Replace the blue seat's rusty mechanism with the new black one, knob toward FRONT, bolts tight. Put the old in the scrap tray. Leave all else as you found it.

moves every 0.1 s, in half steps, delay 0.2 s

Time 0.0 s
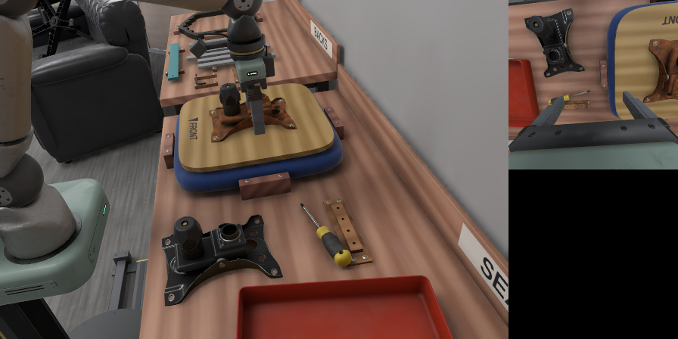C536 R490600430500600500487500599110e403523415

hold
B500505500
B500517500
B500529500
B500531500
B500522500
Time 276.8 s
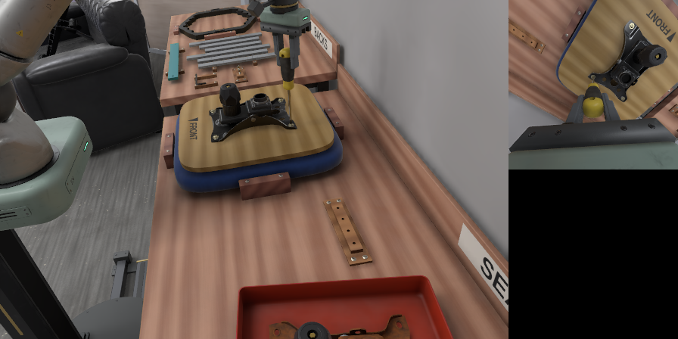C536 R510596484499600500450499587031e432508448

R502504498498620500500
R501504496500620500500
R499504496500620498500
R498504498498620498500
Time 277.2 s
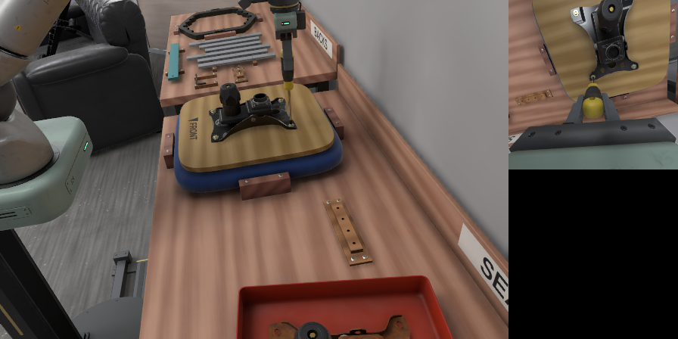C536 R510596484499600501537500593031e430508454

R498504498498620500500
R498504498498620500500
R498504498498620500500
R496504501498620500500
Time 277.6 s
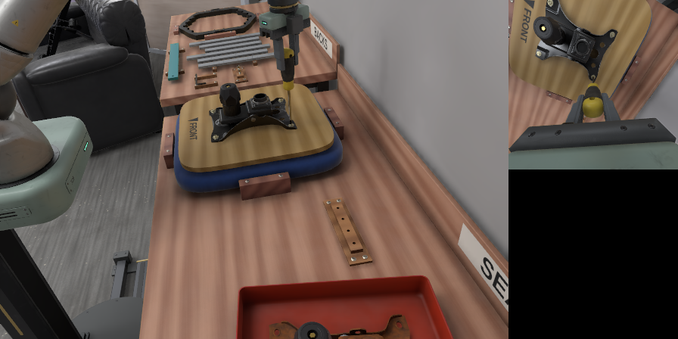C536 R510596483500600501595500530031e427508460

R496504501498620500500
R496504501498622500500
R496504503498620500500
R498502502498612500500
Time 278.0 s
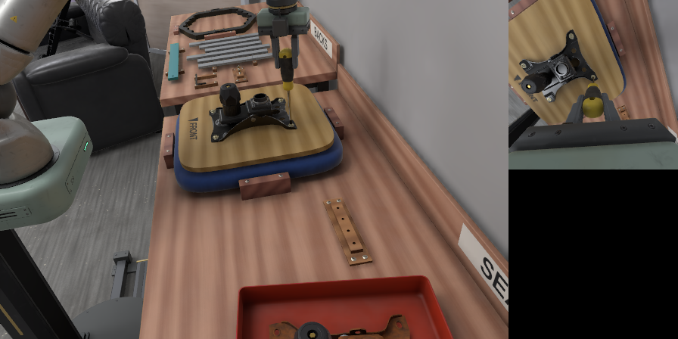C536 R509596483500600501589500454031e425510466

R498496502500570500500
R500488500500518500500
R500488498500456500500
R502494498500408500500
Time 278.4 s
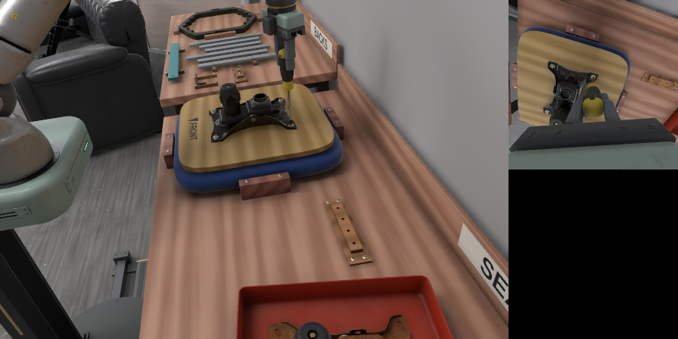C536 R509595484500600500545500411031e423510469

R504498497500388500500
R504498499500384500500
R504500499500382500500
R502500500500382500500
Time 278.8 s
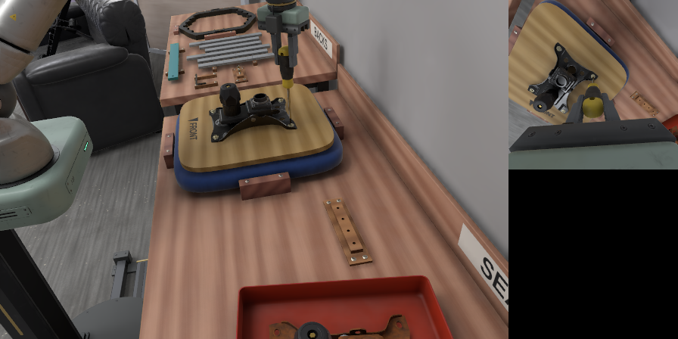C536 R509594483500600500591500458031e425509464

R502498500500384500500
R502498500500384500500
R504500501500382500500
R502500502500382502500
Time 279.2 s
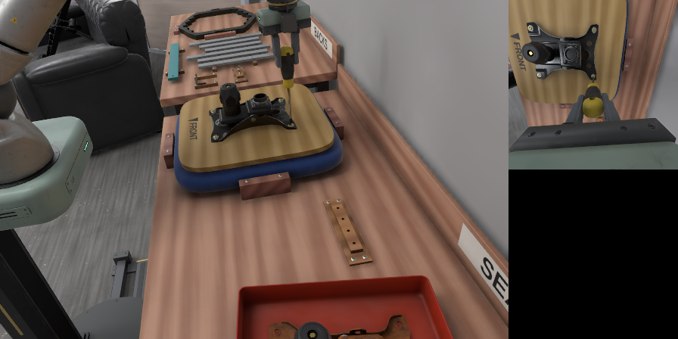C536 R510594483500600500589500545031e427507458

R503500504500384502500
R503500504500384500500
R501500504500382500500
R498500502500382500500
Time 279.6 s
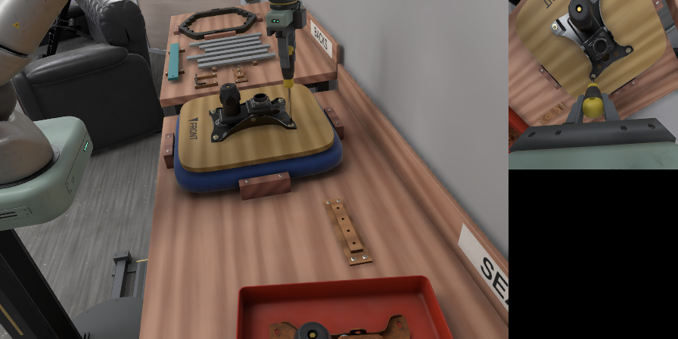C536 R510594484500600500510500600031e430508452

R498500502500382500500
R498500502500384500500
R496500503500382500500
R496500503500382500500
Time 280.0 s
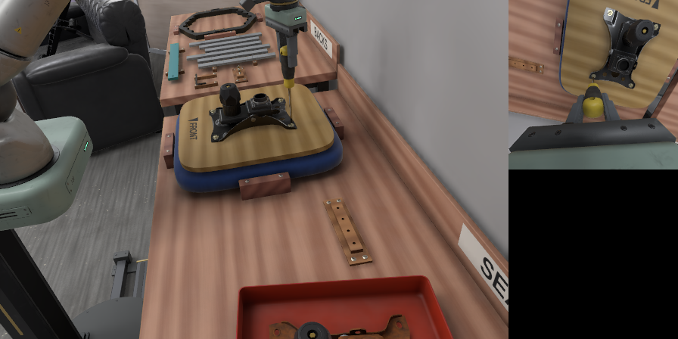C536 R510594484500600500428500569031e433508447

R496500501500384500500
R496500501500382500500
R498500500500382500500
R498500500500382500500
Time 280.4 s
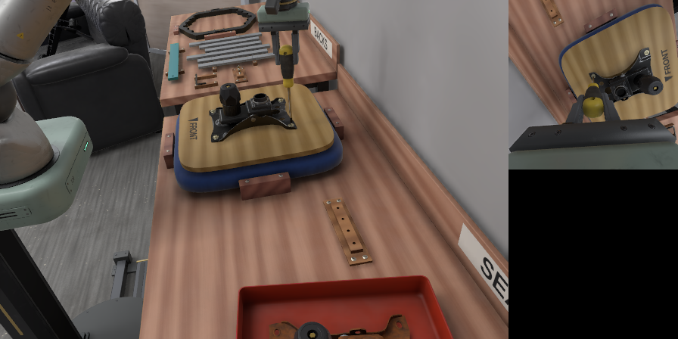C536 R509594485500600500401500487031e435508441

R498500498500384500500
R497498496500384500500
R497500496500382500500
R498500498500382500500
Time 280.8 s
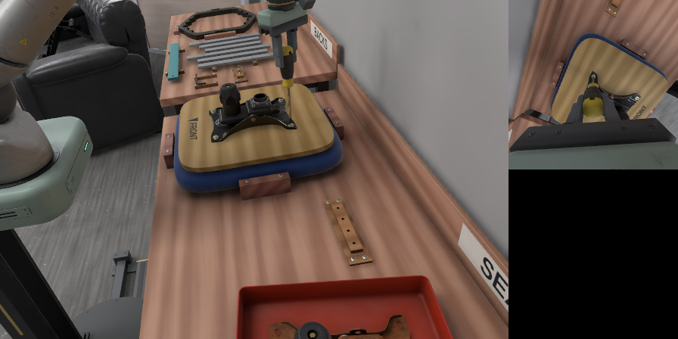C536 R509594484500600500448500414031e437510435

R500500498500384500500
R501502496500392500500
R500508498500432500500
R498512500500476500500
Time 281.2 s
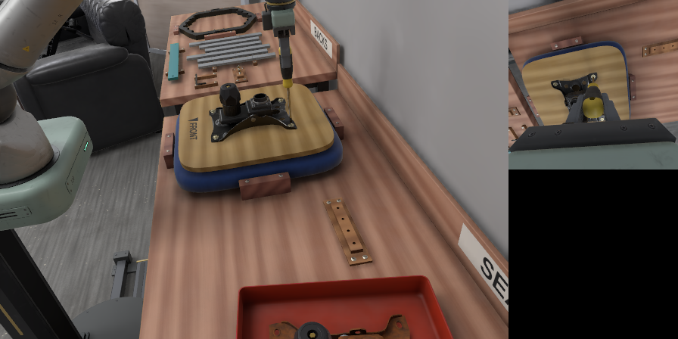C536 R509594484500600500523500403031e440513430

R500510500
hold
R500504500
hold
